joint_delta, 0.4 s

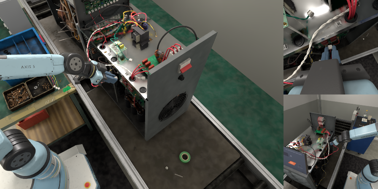R joints -17 -7 -8 130 -33 21 43, 676 29 449, 64 -9 -76, -13 -99 1, 12. Camera 514 -516 1184, 27 46 -84, 86 -51 -1

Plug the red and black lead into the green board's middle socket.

R365517334513710382171488
